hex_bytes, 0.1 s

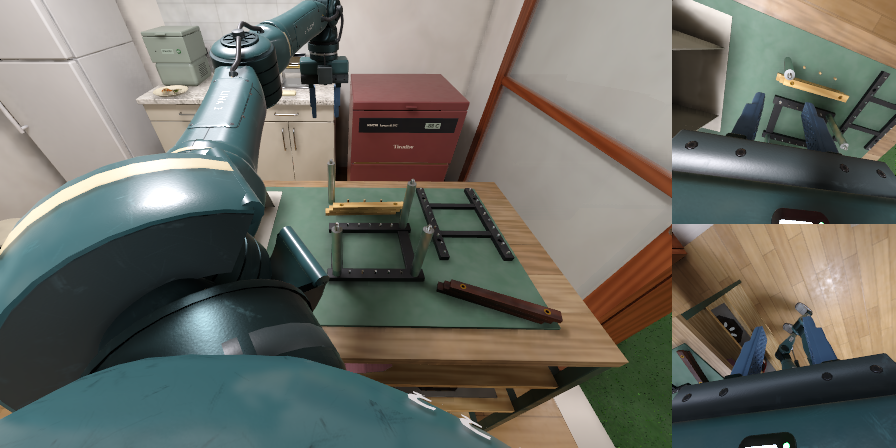R 513 245 -218, -1 100 1, -24 0 -97, 46. L -28 258 706, 0 100 0, 100 0 9, 46. Base. Head 57 43. Camera 567, 0 68 73, 100 0 0

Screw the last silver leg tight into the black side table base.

8008008008008008009608008008008008008009518027F77F7800800
